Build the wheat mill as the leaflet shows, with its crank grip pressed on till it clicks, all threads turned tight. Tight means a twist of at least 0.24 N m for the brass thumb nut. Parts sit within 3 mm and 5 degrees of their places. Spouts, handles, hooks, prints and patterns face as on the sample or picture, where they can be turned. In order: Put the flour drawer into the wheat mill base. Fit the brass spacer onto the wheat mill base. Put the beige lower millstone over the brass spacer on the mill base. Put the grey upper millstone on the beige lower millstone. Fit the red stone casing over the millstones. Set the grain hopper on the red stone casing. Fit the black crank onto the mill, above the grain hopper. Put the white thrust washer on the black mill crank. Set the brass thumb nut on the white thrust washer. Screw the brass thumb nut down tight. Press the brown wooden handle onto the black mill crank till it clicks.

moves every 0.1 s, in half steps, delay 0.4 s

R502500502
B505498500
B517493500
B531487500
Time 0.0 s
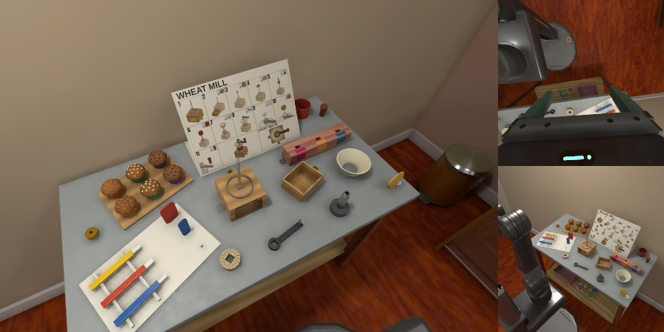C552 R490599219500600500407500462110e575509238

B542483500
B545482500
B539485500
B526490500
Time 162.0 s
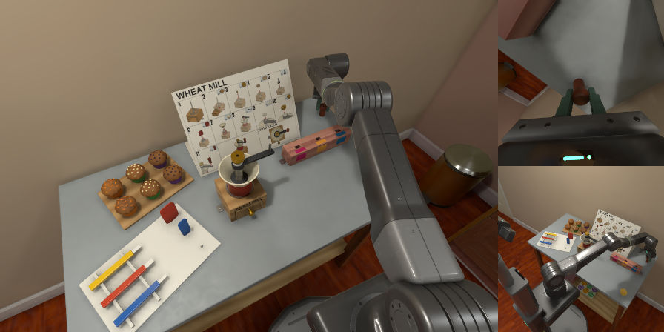C552 R575687468503598520401500517028e563601369

R486424476500506498500
R473418456500510500500
R461428441500514500500
R453438429500518500500
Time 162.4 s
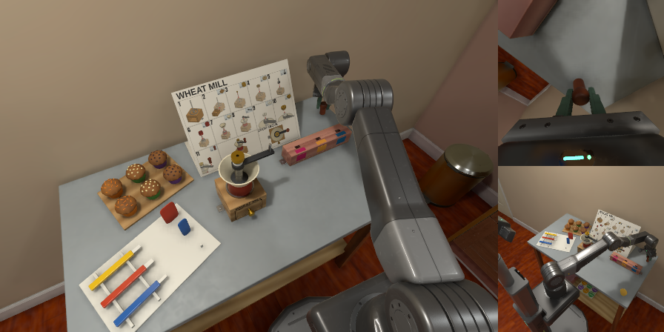C552 R574683468503598520401500517028e562595367

R449446423498520500500
R449452421498520500500
R449456419500522500500
R447456419500522500500
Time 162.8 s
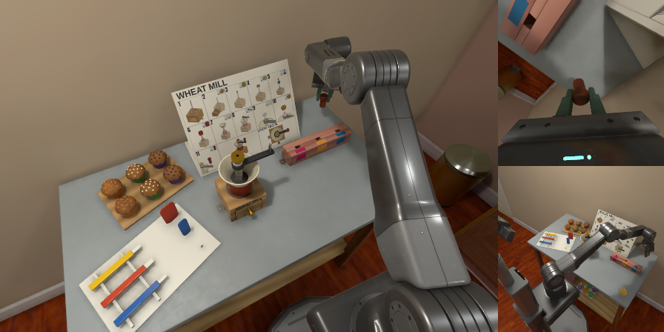C552 R568667458505598521403500526028e557571359

R447454419500522500500
R447456419498524500500
R449456419498524500500
R449456421500524500500
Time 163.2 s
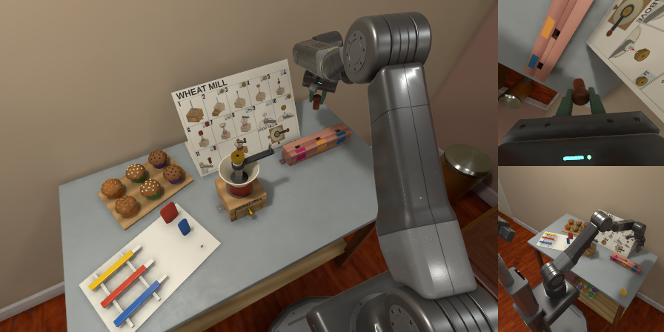C552 R557657441509598519409500541028e551552346

R447456419500524502500
R447458419498524502500
R449458419498524500500
R449456421498524500500
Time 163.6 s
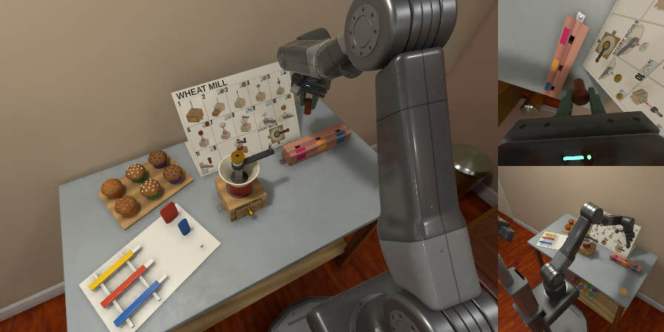C552 R545647423512598517418500557028e546539333

R447456421500522500500
R449458419500520500500
R449458419500520500500
R449458419498520500500
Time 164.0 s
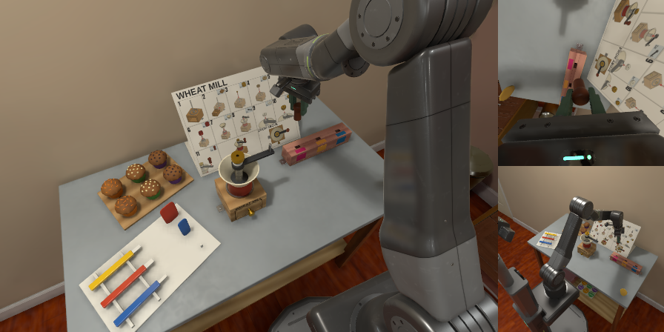C552 R532636404515598514431500573028e542530319

R449464419498518500500
R453482429500512500500
R461498441500508500500
R480514466
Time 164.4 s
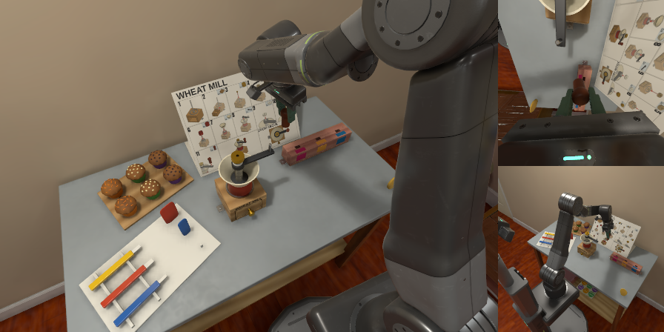C552 R520627386517598512443500582028e541523306

R496520488498502502500
R502518498
R502510500
hold
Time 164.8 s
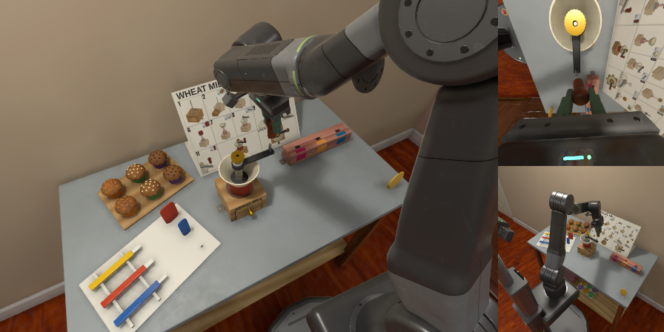C552 R512626374519598511449500586028e539520299

hold
hold
hold
hold
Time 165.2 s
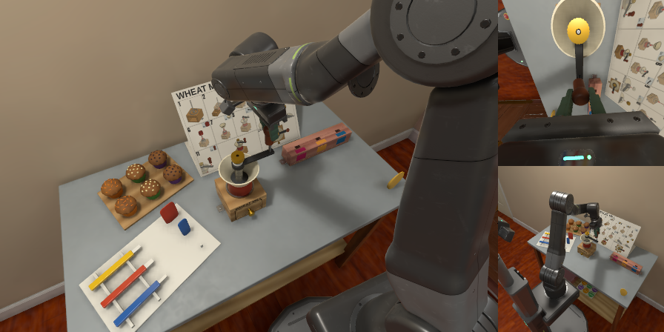C552 R512629374518598510449500586028e538521300

R504500498
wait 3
R504500500504500502500
R506502500512500506500
R506504500514500506500
R504506498
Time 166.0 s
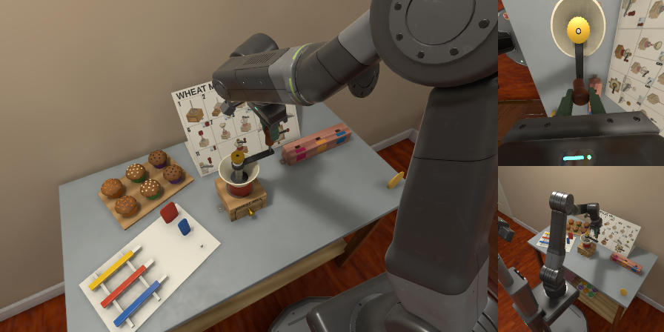C552 R512629374518598510449500586028e538521300

R502508500
R502510500502500500500
R502510498
R502510498
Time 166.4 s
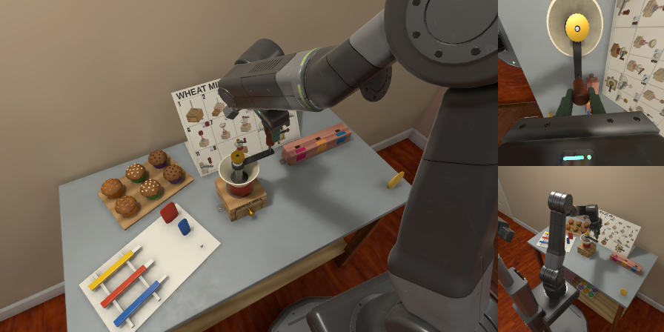C552 R513631374515597517450492586028e540520298

R502510498
R502510498
R502510498
R502510498
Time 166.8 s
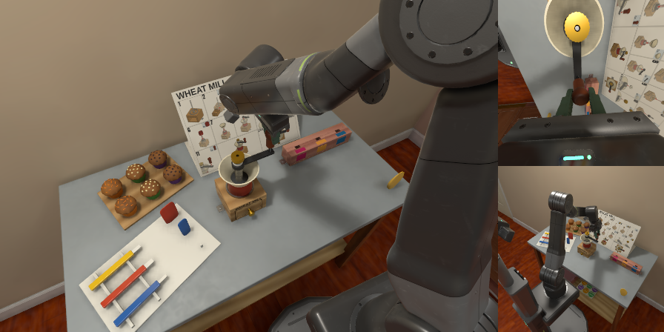C552 R513633374515597518449492586028e539520299

R502510498
R502510498
R502508498
R502508498
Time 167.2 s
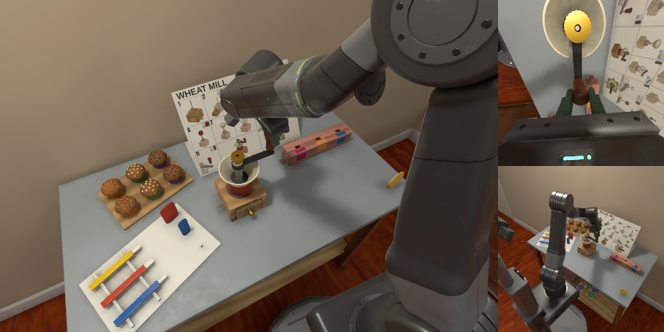C552 R513636374515597518450492586028e538521300

R502510498
R502510498
R502510498
R502514498
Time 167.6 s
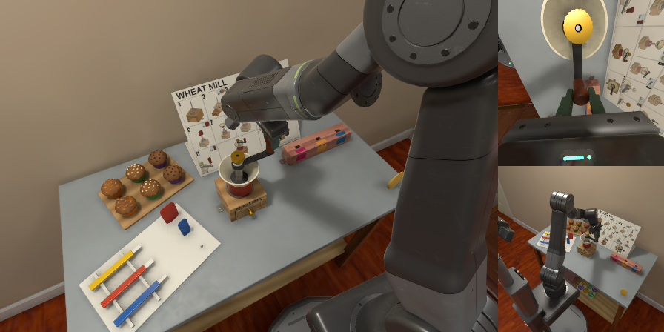C552 R513638374515597518450492586028e537522301

R502520498
R502522498
hold
hold
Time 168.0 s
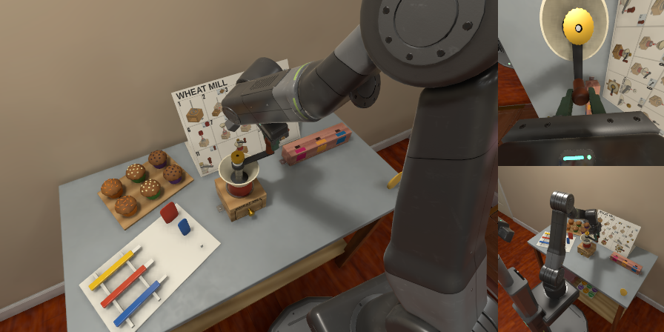C552 R513639374514597519450491586028e537522301

R502514498
R502508498
R502500498
R502494498
hold
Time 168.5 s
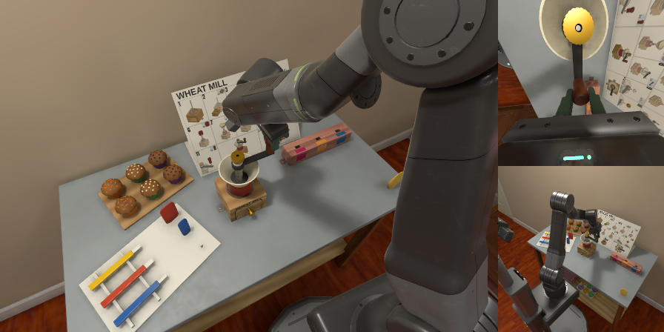C552 R513639374514597519450491586028e537522301

hold
R502498498500500500500
hold
hold
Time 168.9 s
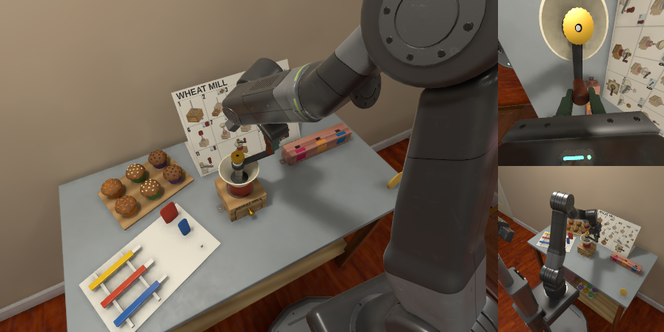C552 R513639374514597519450491586028e537522301

hold
R502498498500500500528
hold
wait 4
R502498498
